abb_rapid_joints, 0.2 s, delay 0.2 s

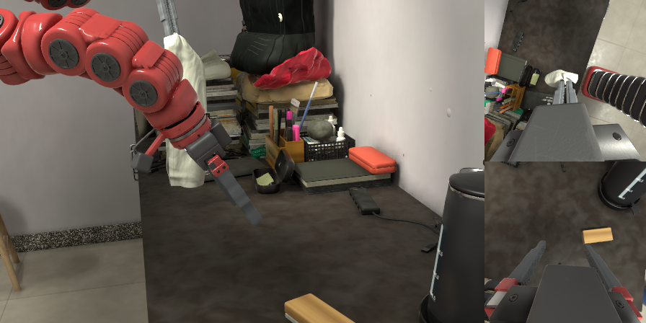R joints 11 5 26 18 68 -23 -38, 557 -438 156, 50 7 -86, 14 -99 0, 79. L joints -14 12 31 31 95 -39 -5, 504 19 386, 12 -28 -95, -92 -39 0, 3. Torso joints 868. Camera 415 -1273 474, 16 95 -28, 98 -18 -5
T_ROB_R: MoveAbsJ [10.9,5.3,26.2,17.5,67.8,-22.9,-37.6], vmax, fine, tool0;
T_ROB_R: g_MoveTo 79.4;
T_ROB_L: MoveAbsJ [-13.9,12.3,30.7,31.5,95.5,-39.1,-5.0], vmax, fine, tool0;
T_ROB_L: g_MoveTo 3.2;
Set_torso [868.4];

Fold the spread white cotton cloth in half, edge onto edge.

T_ROB_L: MoveAbsJ [-16.0,11.8,31.1,31.2,93.5,-38.7,-5.7], vmax, fine, tool0;
T_ROB_L: g_MoveTo 1.8;
